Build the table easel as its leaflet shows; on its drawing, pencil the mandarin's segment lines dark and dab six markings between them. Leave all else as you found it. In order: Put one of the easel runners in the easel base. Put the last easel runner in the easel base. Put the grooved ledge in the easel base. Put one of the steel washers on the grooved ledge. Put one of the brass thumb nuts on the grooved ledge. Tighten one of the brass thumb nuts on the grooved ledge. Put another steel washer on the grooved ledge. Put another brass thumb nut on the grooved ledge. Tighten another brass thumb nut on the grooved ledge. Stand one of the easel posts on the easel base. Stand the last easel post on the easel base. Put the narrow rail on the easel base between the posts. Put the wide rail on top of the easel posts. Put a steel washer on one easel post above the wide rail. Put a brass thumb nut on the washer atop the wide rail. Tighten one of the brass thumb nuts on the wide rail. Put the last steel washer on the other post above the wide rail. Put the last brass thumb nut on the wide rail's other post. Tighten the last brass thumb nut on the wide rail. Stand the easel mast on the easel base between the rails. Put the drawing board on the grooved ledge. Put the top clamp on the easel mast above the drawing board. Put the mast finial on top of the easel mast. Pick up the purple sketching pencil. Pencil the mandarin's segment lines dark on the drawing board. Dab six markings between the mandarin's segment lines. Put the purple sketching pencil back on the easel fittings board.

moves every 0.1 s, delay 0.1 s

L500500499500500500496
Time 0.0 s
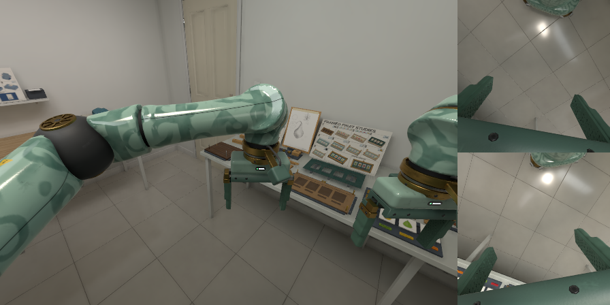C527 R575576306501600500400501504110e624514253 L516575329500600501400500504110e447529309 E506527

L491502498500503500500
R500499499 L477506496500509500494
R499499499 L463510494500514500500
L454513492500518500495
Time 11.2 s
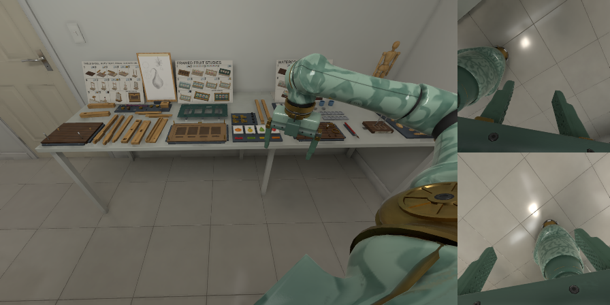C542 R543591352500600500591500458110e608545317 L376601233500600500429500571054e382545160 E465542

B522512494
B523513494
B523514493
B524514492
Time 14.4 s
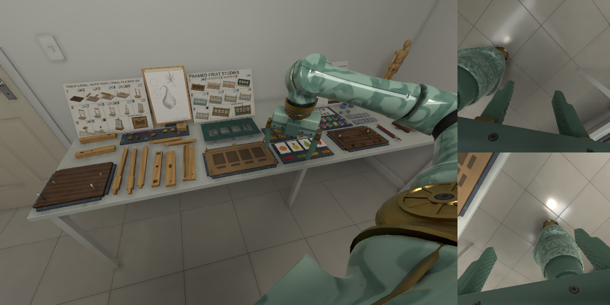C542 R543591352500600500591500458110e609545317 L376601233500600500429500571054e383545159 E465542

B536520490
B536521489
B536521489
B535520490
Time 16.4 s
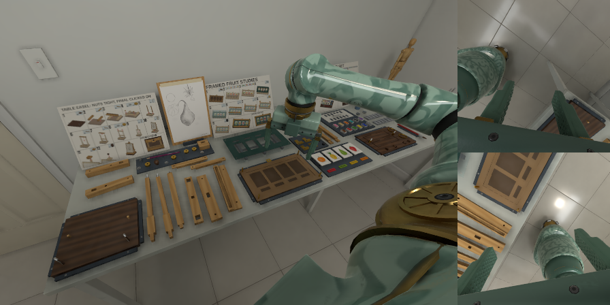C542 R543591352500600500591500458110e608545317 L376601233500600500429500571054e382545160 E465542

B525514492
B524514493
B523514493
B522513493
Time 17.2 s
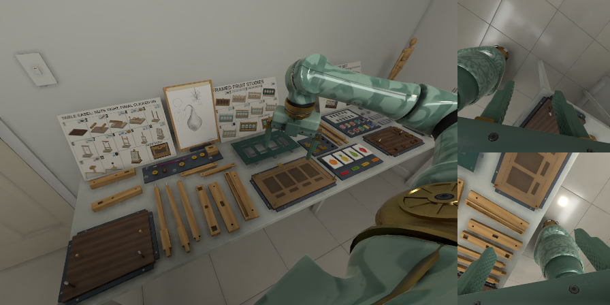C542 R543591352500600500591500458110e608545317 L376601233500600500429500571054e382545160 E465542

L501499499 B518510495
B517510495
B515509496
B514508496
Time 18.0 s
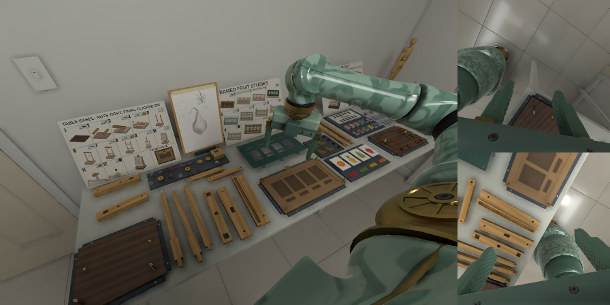C542 R543591352500600500591500458110e607545317 L376601233500600500429500571054e381545160 E465542

B508505498
B507504498
B506503498
B505503498
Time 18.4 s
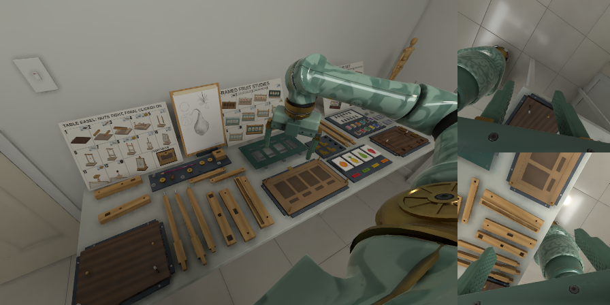C542 R543591352500600500591500458110e607546318 L376601233500600500429500571054e381545161 E465542

B504502499
hold
B501501500
hold
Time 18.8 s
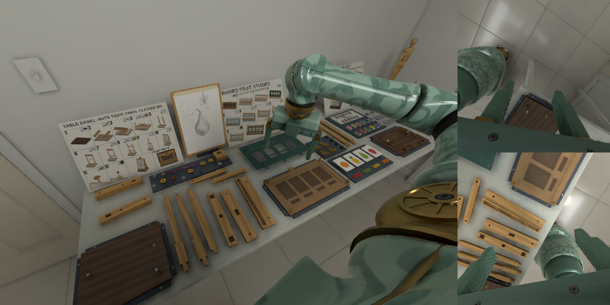C542 R543591352500600500591500458110e607545318 L376601233500600500429500571054e381545161 E465542

hold
hold
hold
R500504514500508500494
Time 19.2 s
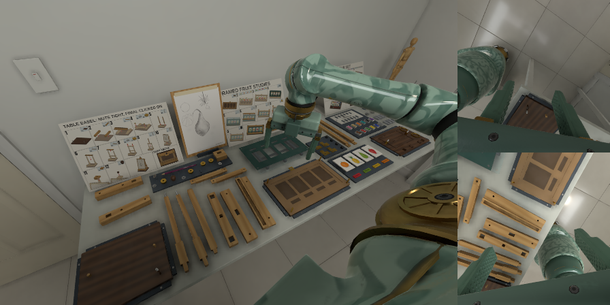C542 R543591352500600500591500458110e607545318 L376601233500600500429500571054e381545161 E465542

R499510529500517500485
R499522535500523500500
R499533534500527500491
R500543527501529500500
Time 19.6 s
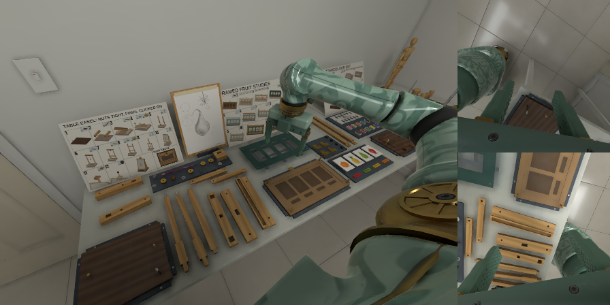C542 R543598363500600499577500436086e603551321 L376601233500600500429500571054e381545161 E465542

R500548520501529500491
R500550515501529500500
R500551514501529500491
R500551513501529500500
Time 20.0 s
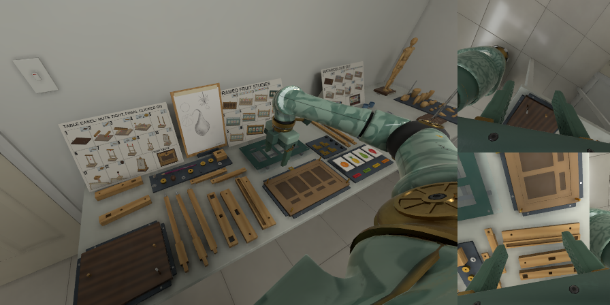C542 R542618371500600499544499410068e597560323 L376601233500600500429500571054e381545161 E465542

R501551513501528500492
R501551513501528500500
R500550513501528500496
R500540509501523499500
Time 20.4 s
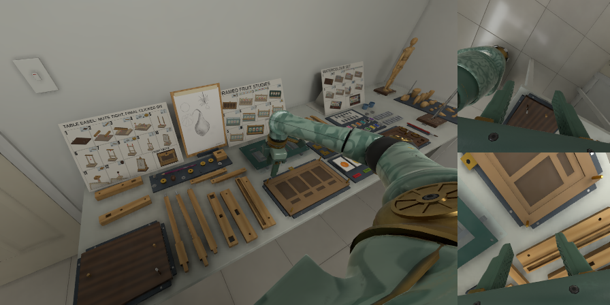C542 R542640377499600499504499400056e591570324 L376601233500600500429500571054e381545161 E465542

R500528506501516499500
R501514503502508500500
R501504501
hold
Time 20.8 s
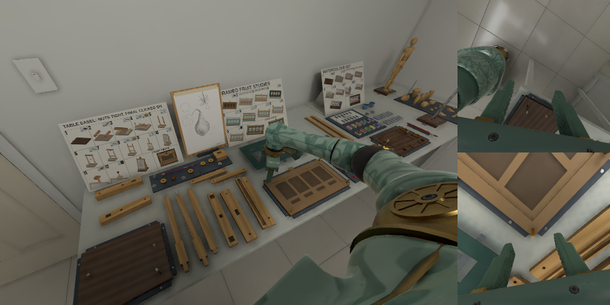C542 R542650379500600500484500401056e586577324 L376601233500600500429500571054e381545161 E465542

R500500500500500500500
R500500500
hold
hold
hold
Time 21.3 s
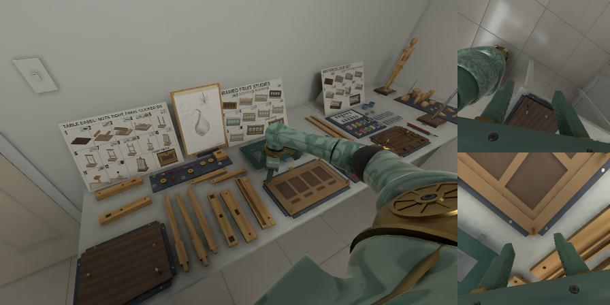C542 R542650380500600500484500401056e586577324 L376601233500600500429500571054e381545161 E465542

B500501503
B501502511
B502504522
B504507534
B505510545
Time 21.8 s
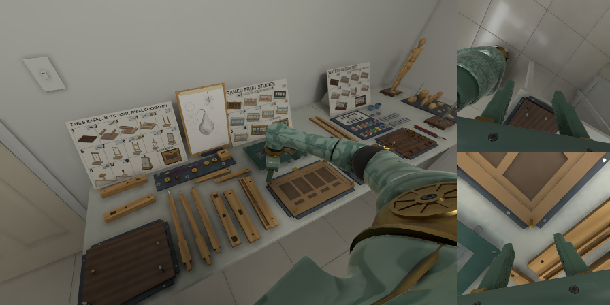C542 R542650380500600500484500401056e585576324 L376601233500600500429500571054e380545161 E465542

B505512556
B505513564
B506515571
B507516576
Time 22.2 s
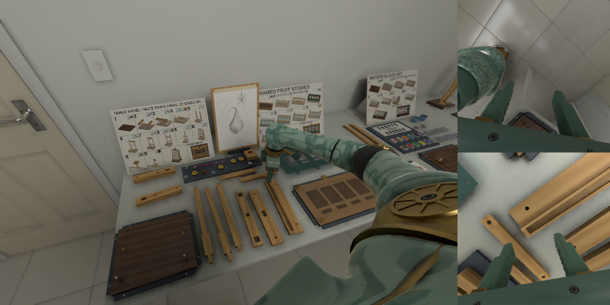C542 R542650380500600500484500401056e586577324 L376601233500600500429500571054e381545161 E465542

B507516579
B507517579
B507517578
B507516576
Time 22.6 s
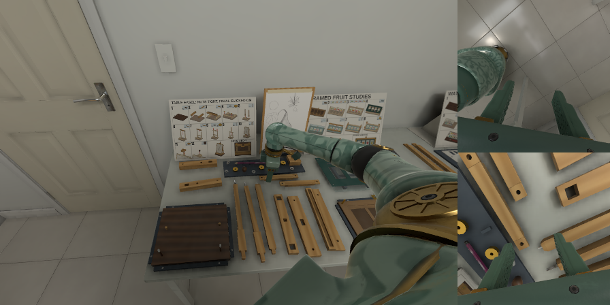C542 R542650379500600500484500401056e586577324 L376601233500600500429500571054e381545161 E465542

B507515571
B506513564
B505512556
B504510546
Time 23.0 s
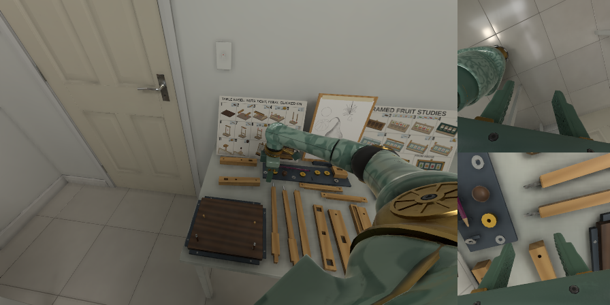C542 R542650380500600500484500401056e586577324 L376601233500600500429500571054e381545161 E465542

B504507535
B503505523
B501502511
hold
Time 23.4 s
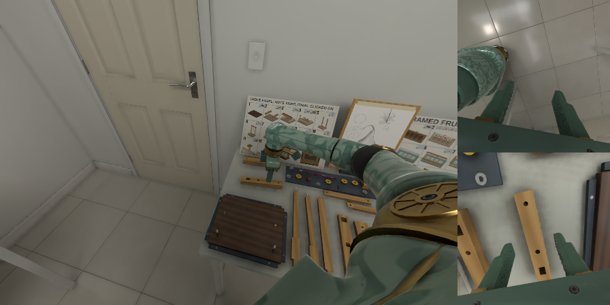C542 R542650380500600500484500401056e586577324 L376601233500600500429500571054e381545161 E465542

hold
hold
hold
hold
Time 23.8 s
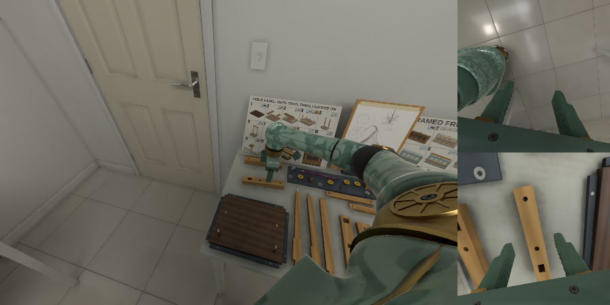C542 R542650380500600500484500401056e586577324 L376601233500600500429500571054e380545161 E465542

hold
R503507500500501500495
R505515499500501500490
R505519499500501500500
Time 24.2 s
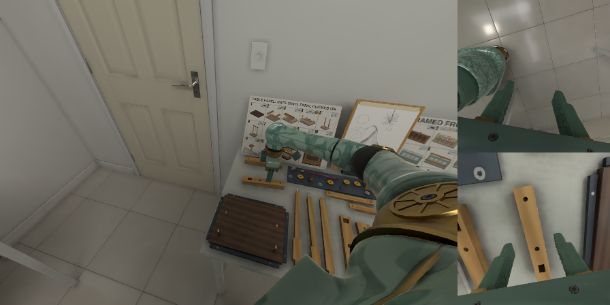C542 R543651380500600500484500401052e585577324 L376601233500600500429500571054e381545161 E465542

R505519499
R503518500501501500500
R502518500
R501517499
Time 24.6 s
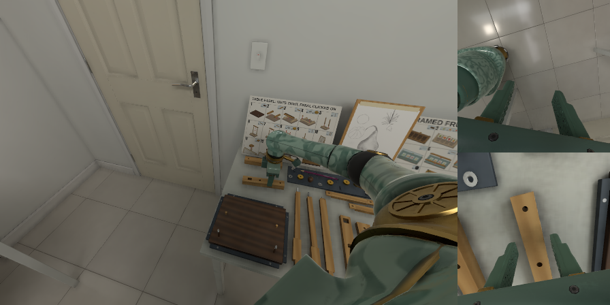C542 R544659379500600500482500402046e584580323 L376601233500600500429500571054e381545161 E465542

R501516499
R500510500
hold
hold
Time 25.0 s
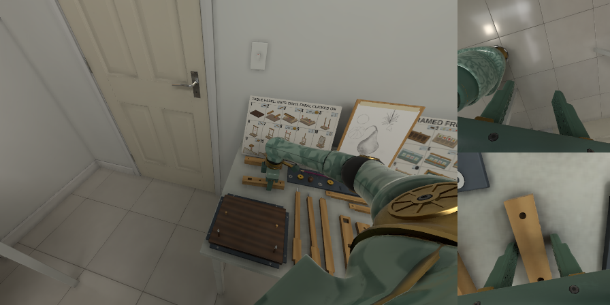C542 R545666379500600500482500402046e581583322 L376601233500600500429500571054e381545161 E465542

R500499500500500500460
R500500499500500500460
R500500499500500500469
hold
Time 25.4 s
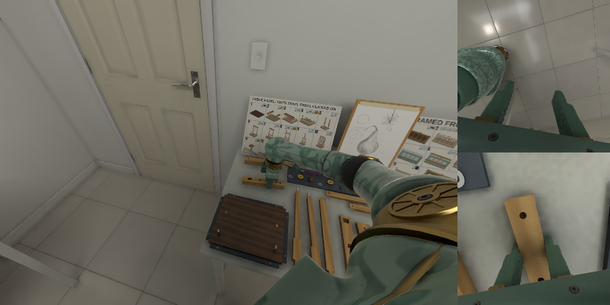C542 R545666379500600501482501402029e581583322 L376601233500600500429500571054e381545161 E465542

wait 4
R499485499500501500500
R496472495500504500500
R486469483500516500500
R476476470500528500500
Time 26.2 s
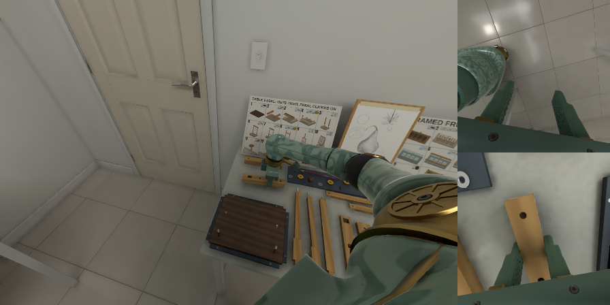C542 R544660378500600501480501402029e584581322 L376601233500600500429500571054e381545161 E465542

R470484462500534500500
R469489460499536501500
R468491459499536501500
R468491459499536501500
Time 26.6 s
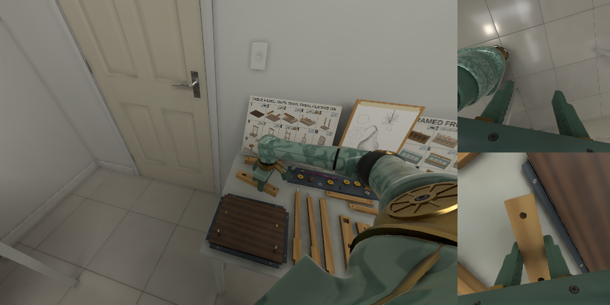C542 R533653364500600501439501421029e589578321 L376601233500600500429500571054e381545161 E465542

R468492459499535500500
R467491460500536500500
R467491459500536501500
R468492459500535501500
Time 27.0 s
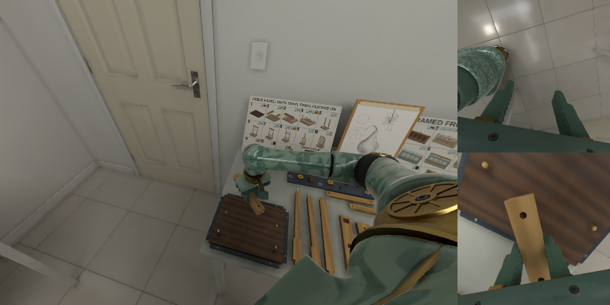C542 R519649347500600501407501462029e586581321 L376601233500600500429500571054e381545161 E465542

R468493460500535500500
R469494462500534500500
R477498471499525501500
R487503482499515501500
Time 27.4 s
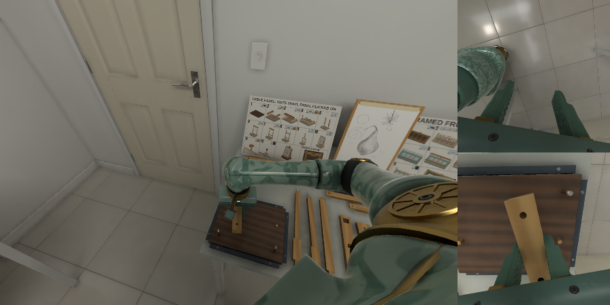C542 R506646330500600501401500512029e578586322 L376601233500600500429500571054e381545161 E465542

R494504492500508500500
R498502497
R499500499500501500500
hold
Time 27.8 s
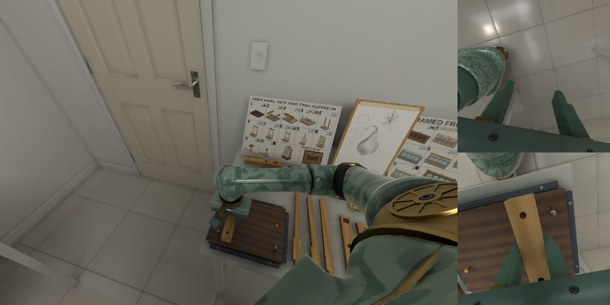C542 R502647326500600500404500527029e575588321 L376601233500600500429500571054e381545161 E465542

hold
hold
R488500511
R478501520500501500500
R480501516
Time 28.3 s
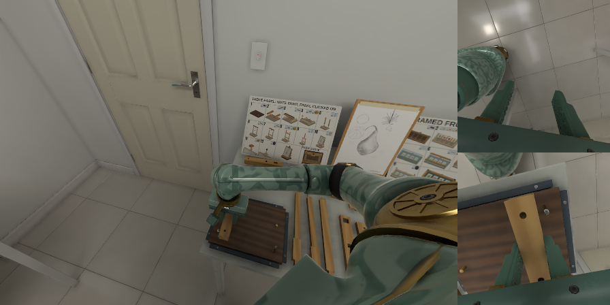C542 R498648329500600500404500527029e573589322 L376601233500600500429500571054e380545161 E465542

R491500508500500501500
hold
hold
R500500500
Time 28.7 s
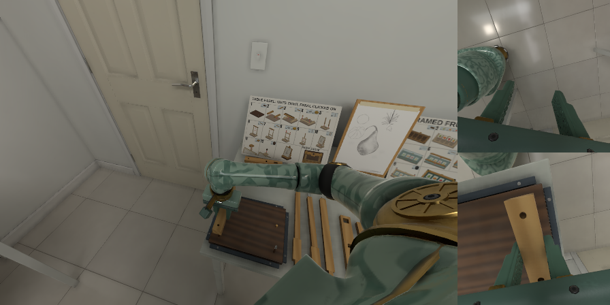C542 R495648332499600499404500528029e567589323 L376601233500600500429500571054e380545161 E465542

hold
hold
R500500499
R500501499500501499500
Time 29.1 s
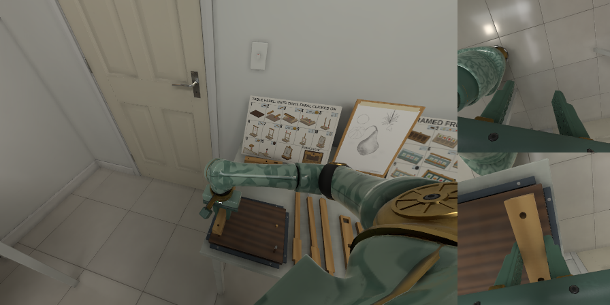C542 R495648332499600499404500528029e568590323 L376601233500600500429500571054e381545161 E465542

R500503500
R500504500
R500505500
R500505499
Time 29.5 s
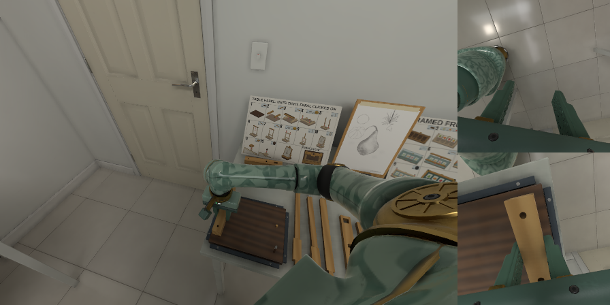C542 R495650332500600499404501529029e567590322 L376601233500600500429500571054e381545161 E465542

R500505499
R500505500
R501505500
R501505500
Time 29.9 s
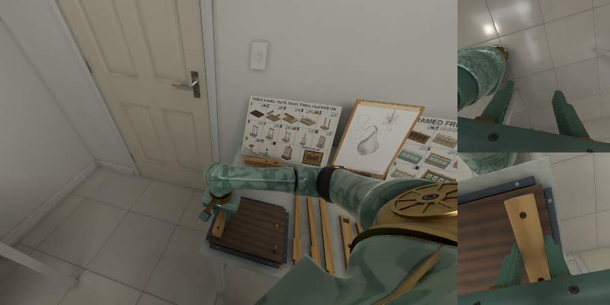C542 R495652332500600499404501528029e567591322 L376601233500600500429500571054e381545161 E465542

R500505500
R500505500
R500505500
R500505500
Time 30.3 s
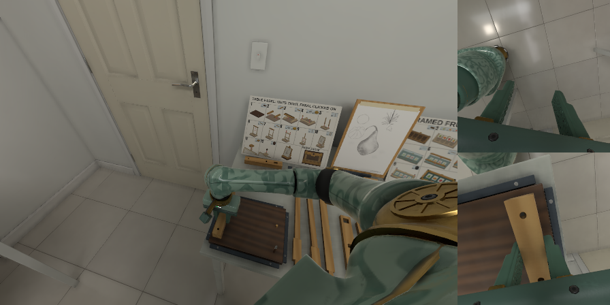C542 R495655332500600499404501528029e566592321 L376601233500600500429500571054e381545161 E465542

R500505499
R500506499
R500506500
R501505500
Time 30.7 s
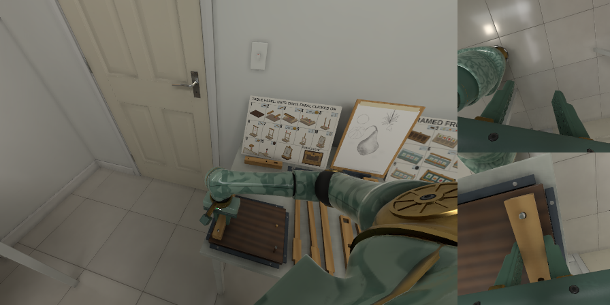C542 R495657331500600499404501528029e566593320 L376601233500600500429500571054e381545161 E465542

R501505500
R500505500
R500505500
R500505500
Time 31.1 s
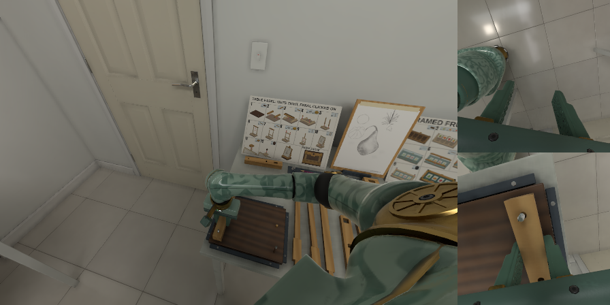C542 R495660332500600499404501528029e566594319 L376601233500600500429500571054e381545161 E465542

R501505500
R501505500
hold
R500500500500500500500
